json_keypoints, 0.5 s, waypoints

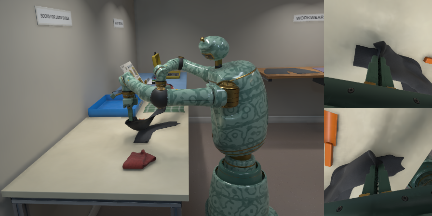R 464 -155 117, -2 2 -100, -84 -55 1, 4. L 612 111 116, -2 1 -100, 3 -100 -1, 3. Base. Camera 290 1495 566, 10 -96 -27, -99 -10 -4
{"right": {"points": [466.8, -157.1, 237.4, 474.4, -148.6, 117.3, 454.4, -161.6, 117.5]}, "left": {"points": [614.6, 110.0, 236.2, 612.5, 99.1, 116.1, 611.7, 122.2, 116.3]}, "base": [0.0, 0.0, 0.000]}

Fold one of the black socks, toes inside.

{"right": {"points": [429.7, -137.2, 180.2, 439.3, -128.3, 60.2, 417.2, -142.8, 60.3]}, "left": {"points": [577.0, 128.2, 178.0, 575.2, 118.5, 58.0, 574.4, 139.0, 58.1]}, "base": [-0.1, -0.5, 0.000]}
